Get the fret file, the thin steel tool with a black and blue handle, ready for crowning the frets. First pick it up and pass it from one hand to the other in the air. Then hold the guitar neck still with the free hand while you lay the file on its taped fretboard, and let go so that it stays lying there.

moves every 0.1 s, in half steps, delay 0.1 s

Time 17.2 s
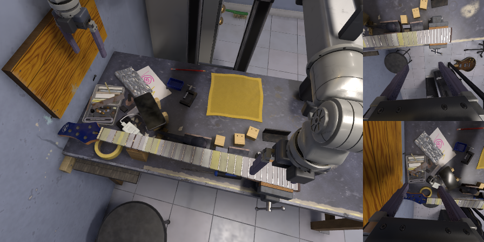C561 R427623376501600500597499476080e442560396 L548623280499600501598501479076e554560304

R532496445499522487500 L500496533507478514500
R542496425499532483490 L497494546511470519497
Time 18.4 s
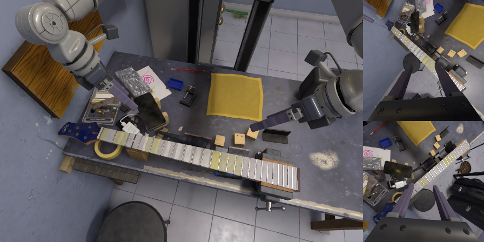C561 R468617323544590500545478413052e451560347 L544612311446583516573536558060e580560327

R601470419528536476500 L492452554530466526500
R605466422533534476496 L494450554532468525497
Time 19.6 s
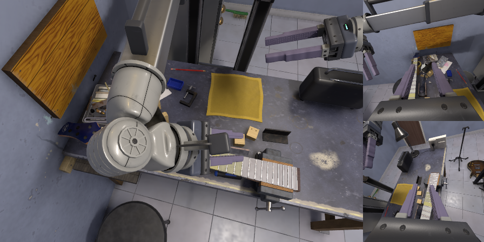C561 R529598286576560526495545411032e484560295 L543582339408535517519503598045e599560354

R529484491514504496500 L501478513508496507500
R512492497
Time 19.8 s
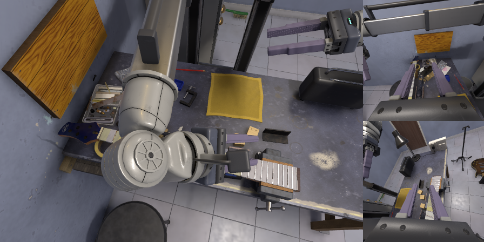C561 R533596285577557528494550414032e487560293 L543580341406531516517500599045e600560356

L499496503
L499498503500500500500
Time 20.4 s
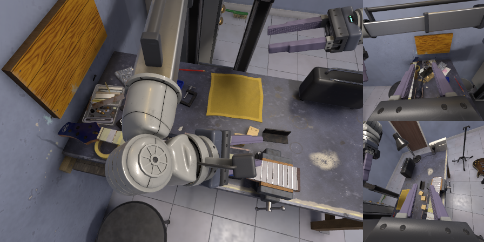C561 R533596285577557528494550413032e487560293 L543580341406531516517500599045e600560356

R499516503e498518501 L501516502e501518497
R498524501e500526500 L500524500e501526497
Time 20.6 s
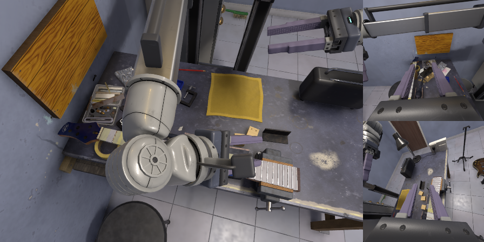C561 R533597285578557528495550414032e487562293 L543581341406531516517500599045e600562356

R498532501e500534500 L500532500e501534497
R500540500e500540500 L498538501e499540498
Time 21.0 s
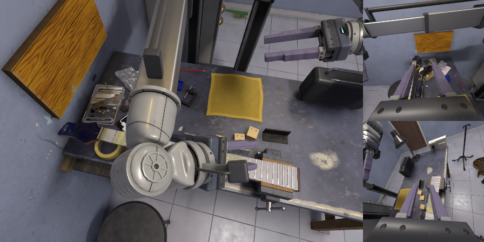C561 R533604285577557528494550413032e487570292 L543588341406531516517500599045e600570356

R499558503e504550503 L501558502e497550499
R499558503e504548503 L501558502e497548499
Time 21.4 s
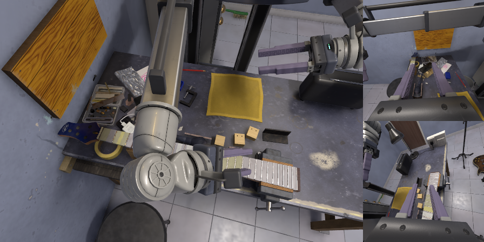C561 R533616285577558528494549413032e488580293 L543600341407532516517500599045e599580356

R500556500e503548501 L498554501e499548498
R500554500e501548502 L498554501e499548498
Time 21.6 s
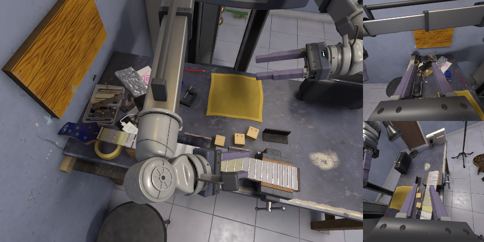C561 R533621285576558527494549413032e488585293 L543605341407533516517500599045e599585356

R498552501e500548500 L501550502e499548498
R499550503e499548503 L501550502e499548498
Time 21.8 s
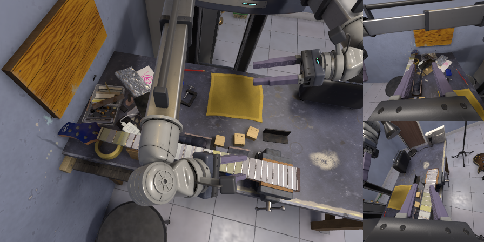C561 R533625285576558527494549413032e488590293 L543609341407533516517500599045e599590356

R499552503e501548502 L501550502e499548498
R501552502e501550502 L499552503e499550498
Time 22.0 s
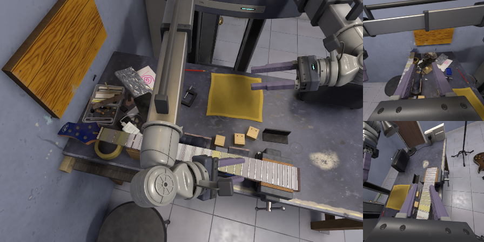C561 R533631285577558527494549413032e488595293 L543615341407532516517500599045e599595356

R500554500e501548502 L499552503e499548498
R501554502e501548502 L499554503e499548498
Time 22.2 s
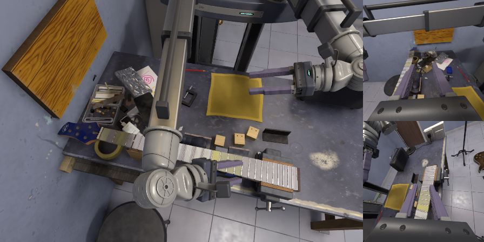C561 R533635285577558527494549413032e488600293 L543619341407532516517500599045e599600356

R499554503e501548502 L500554500e499548498
R499550503e501548502 L500550500e499548498
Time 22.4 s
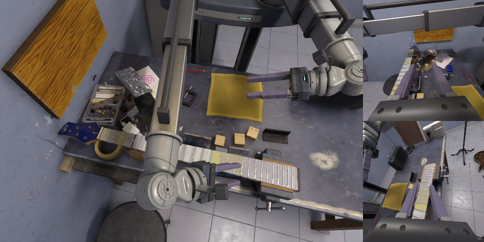C561 R533641285576558527494549413032e488605293 L543625341407533516517500599045e599605356

R498552501e500548500 L500550500e499548498
R500552500e500548500 L499552503e499548498
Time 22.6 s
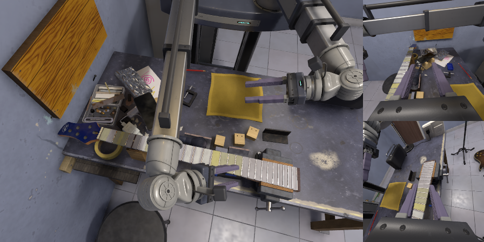C561 R533645285577558527494549413032e488610293 L543629341407532516517500599045e599610356

R500554500e501548502 L499552503e499548498
R501554502e501548502 L499552503e499548498
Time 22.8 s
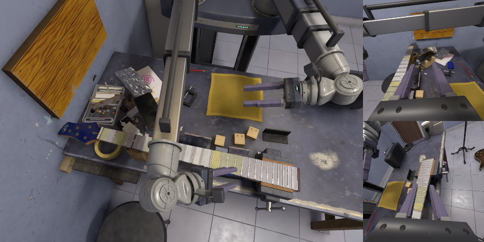C561 R533650285577558527494549413032e488615293 L543634341407533516517500599045e599615356

R499554503e501548502 L501552502e499548498
R499552503e501548502 L501552502e499548498
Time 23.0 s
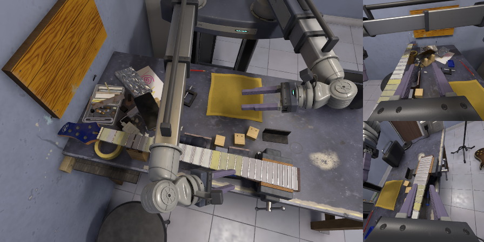C561 R533655285576558527494549413032e488620293 L543639341407532516517500599045e599620356

R498552501e500550500 L501552502e499550498
R500554500e501550502 L498552501e499550498
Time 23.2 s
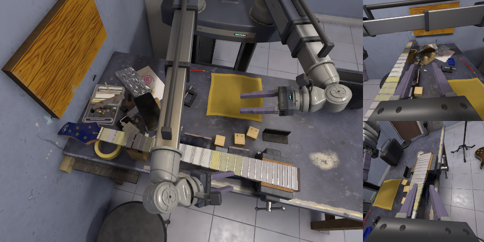C561 R533661285577558527494549413032e488625293 L543645341407533516517500599045e599625356

R501552502e501548502 L498550501e499548498
R501552502e501548502 L500552500e499548498
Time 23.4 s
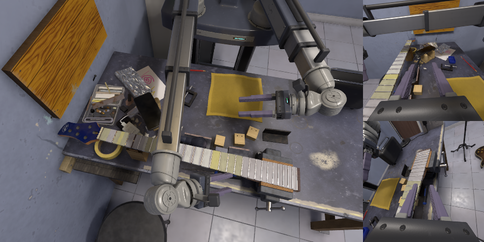C561 R533666285576558527494549413032e488630293 L543650341407532516517500599045e599630356

R499552503e501548502 L501552502e499548498
R498554501e501548502 L501552502e499548498
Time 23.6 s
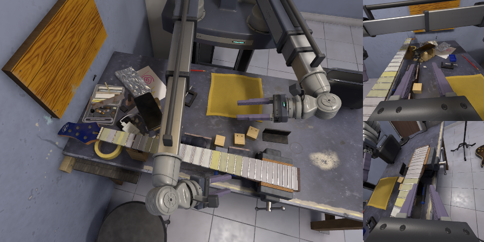C561 R533670285577558527494549413032e488635293 L543654341407533516517500599045e599635356

R498554501e501548502 L499552503e499548498
R500552500e500548500 L501552502e499548498
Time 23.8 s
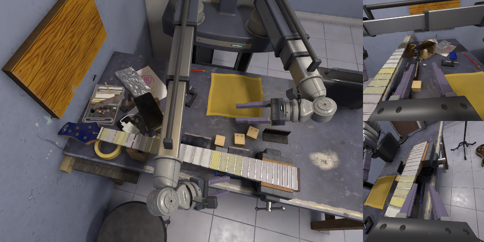C561 R533675285576558527494549413032e488640293 L543659341407532516517500599045e599640356

R501552502e501548502 L500552500e499548498
R501550502e501548502 L500550500e499548498
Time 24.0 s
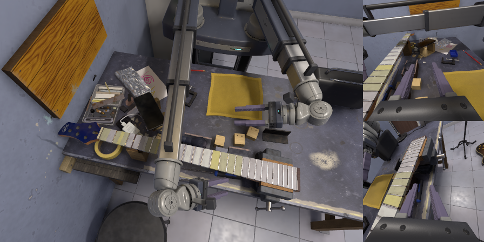C561 R533681285577558527494549413032e488645293 L543665341407533516517500599045e599645356

R499548503e498548501 L498546501e499548498
R498542501e496550500 L499540503e502550499
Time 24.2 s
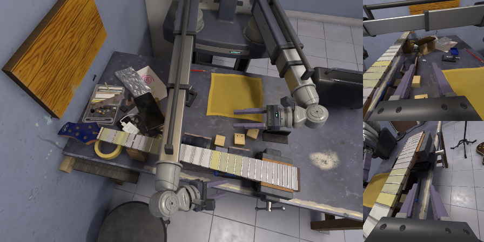C561 R533686285577558528494549413032e488650293 L543670341407532516517500599045e599650356

R498532501e496540500 L499532503e502540499
R500522500e500528500 L501522502e501528497
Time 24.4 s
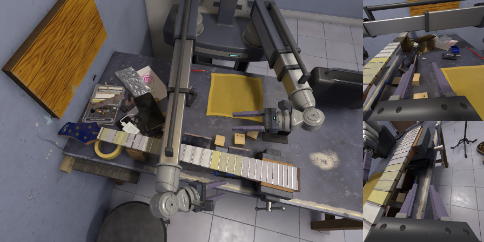C561 R533689285577557528494550413032e487654293 L543673341406531516517500599045e600654356

R501512502e501514502 L500512500e499514498
L501506502
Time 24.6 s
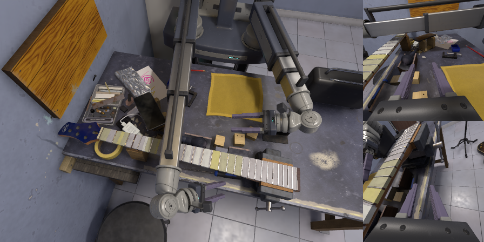C561 R533692285578557528495550414032e487656292 L543675341406531516517500599045e600656356

hold
hold
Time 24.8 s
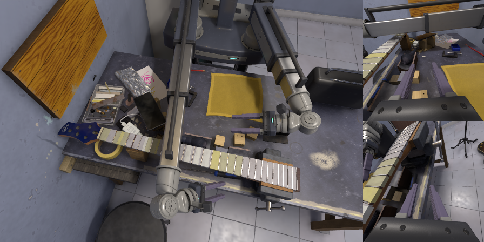C561 R533692285578557528495550414032e487656293 L543676341406531516517500599045e600656356

hold
R501500513500498500496
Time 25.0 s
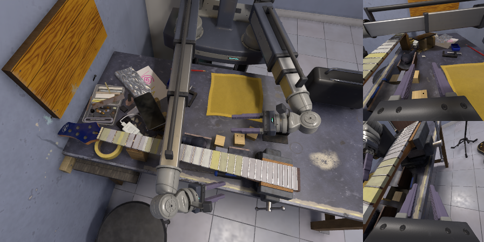C561 R533692285578557528495550414032e487656293 L543676341406531516517500599045e600656356

R505500524501496502500
R508502536501494502500
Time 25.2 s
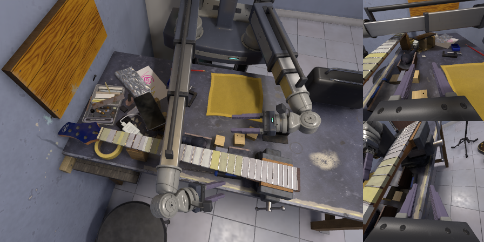C561 R533692288577557529496550414028e488656294 L543676341406531516517500599045e600656356

R510504540500494504500
R512508541501492506500
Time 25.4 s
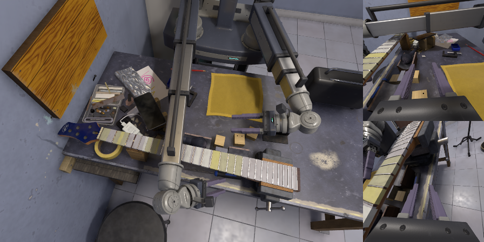C561 R534693291576558530497550413028e489656297 L543676341406531516517500599045e600656356

R515512537500492509500
R514514529500492509500
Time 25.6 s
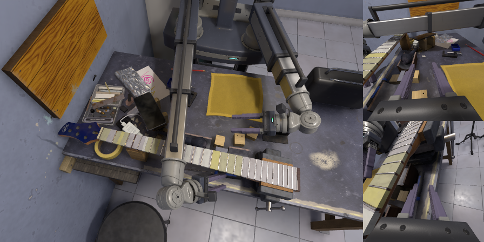C561 R536694295572561533498550413028e492656299 L543676341406531516517500599045e600656356

R509514520501492511500
R508512512500494509500
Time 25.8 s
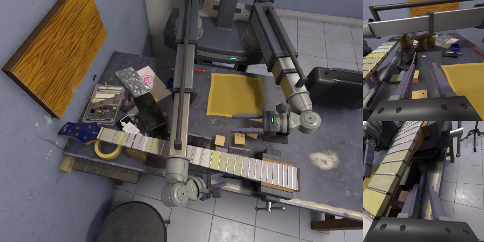C561 R537695297570563534498550413028e495656300 L543676341406531516517500599045e600656356

R506510508501496506500
R503506507501496506500
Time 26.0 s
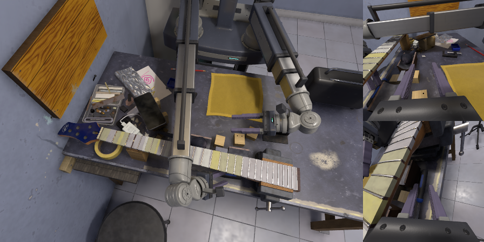C561 R538697297568564535498550413028e497656300 L543676341406531516517500599045e600656356

R502504504
hold
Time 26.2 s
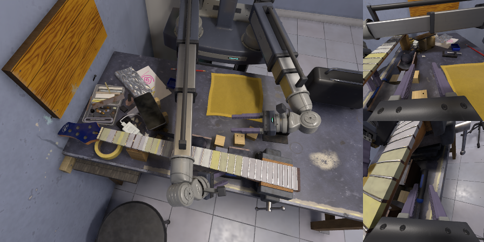C561 R538697297567565536499550413027e497656300 L543675341406531516517500599045e600656356

R502504504501500502500 L499500498
hold
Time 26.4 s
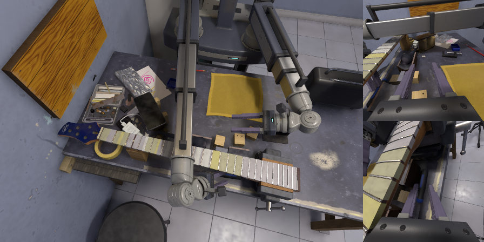C561 R538697297567565536499549413027e497656300 L543675341406531516517500599045e600656356

hold
hold
R502502504504500503473
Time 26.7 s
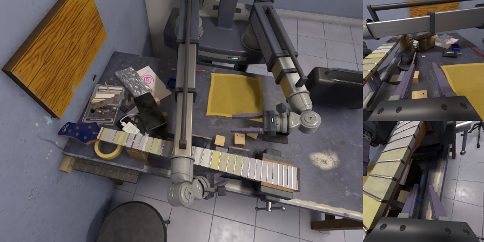C561 R538697297567565536499549413027e497656300 L543675341406531516517500599045e600656356

hold
hold
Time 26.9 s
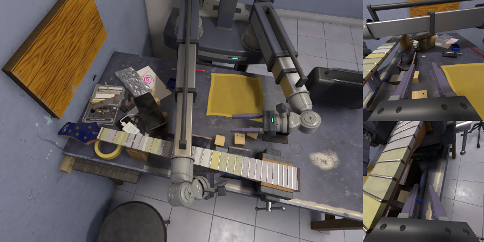C561 R538697297567565536499549413026e497656300 L543675341406531516517500599045e600656356

hold
hold
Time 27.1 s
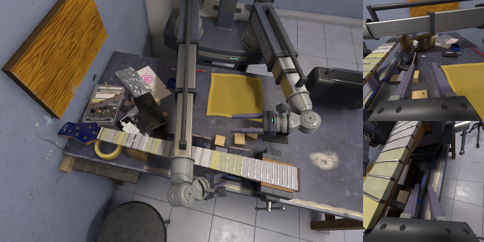C561 R538697297566565536498550413019e497656300 L543676341406531516517500599045e600656356

hold
hold
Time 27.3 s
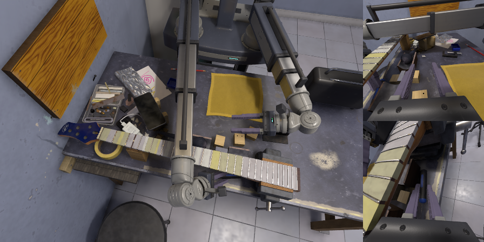C561 R538697298566565537498550414018e498656300 L543676341406531516517500599045e600656356

hold
R497496495502502499500
R494494487501508497500
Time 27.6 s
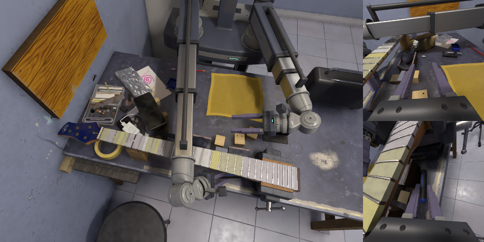C561 R538697298566565537498550414018e498656300 L543676341406531516517500599045e600656356

R488490475503514496500
R482488466505518496500
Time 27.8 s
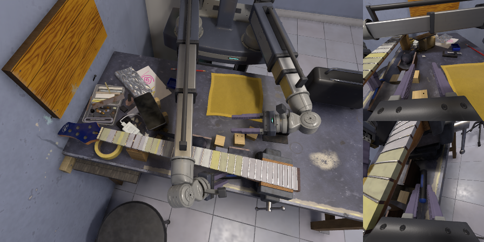C561 R537697296568565535496551414018e496656299 L543676341406531516517500599045e600656356

R480490463505518497500
R482492466504518498500
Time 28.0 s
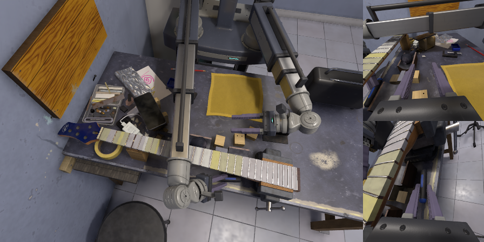C561 R535696291571563531490553416018e492656297 L543676341406531516517500599045e600656356

R486496476502514499500
R488496484500510500500
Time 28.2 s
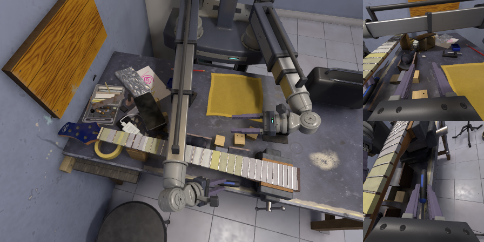C561 R533695289573562528486554417018e490656296 L543676341406531516517500599045e600656356

R494498492
R498498496
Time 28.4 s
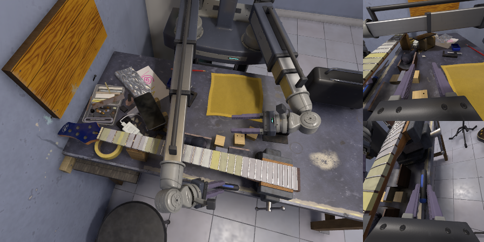C561 R533695287573562526484554417018e489656296 L543676341406531516517500599045e600656356

hold
hold
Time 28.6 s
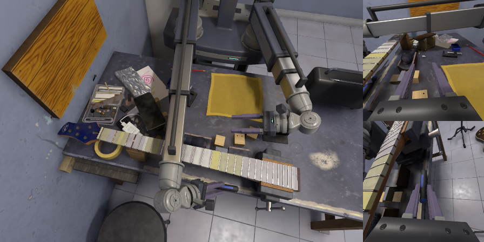C561 R533695287573563526484554417018e489656296 L543676341406531516517500599045e600656356

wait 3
R499496503
hold
hold
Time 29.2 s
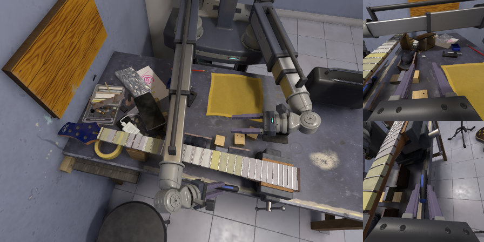C561 R533695287574562526484554417018e489656296 L543676341406531516517500599045e600656356

hold
R501494502 L499494503
R501484502e499488503 L499484503e499488498
R501470502e498474501 L499470503e499474498
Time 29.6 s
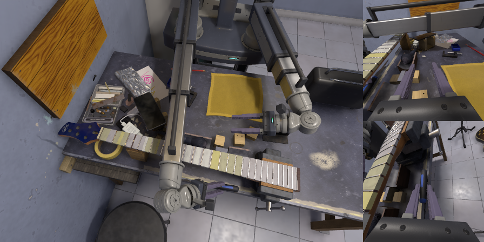C561 R533695287573562526484554417018e489655296 L543675341406531516517500599045e600655356

R498456501e498460501 L500456500e501460497
R498442501e496452500 L500444500e501452497
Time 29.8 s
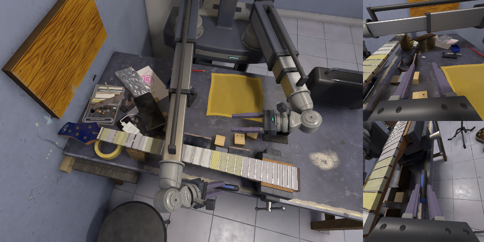C561 R533691287574562526484554417018e489651296 L543671341406531516517500599045e600651356

R498432501e493450499 L501434502e503450496
R501434502e495452498 L501436502e502452499
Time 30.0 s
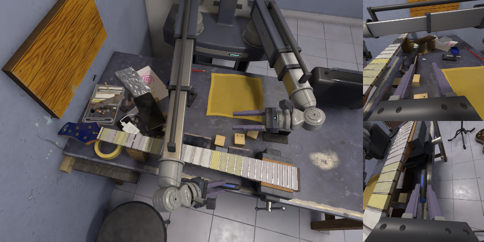C561 R533686287574562527485554417018e489646296 L543667341406530516517500599045e600646356

R501442502499500503500e498452501 L499442503e501452497
R501444502e500452500 L498444501e499452498
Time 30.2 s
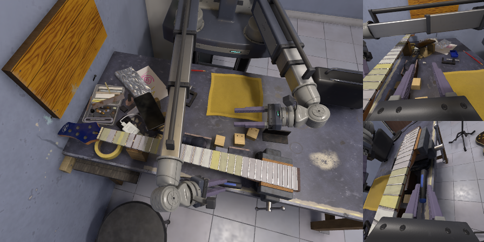C561 R533680287575561527485555418018e489641296 L543660341406529516517500599045e600641356

R500442500e498452501 L498444501e499452498
R500442500e498452501 L500444500e501452497
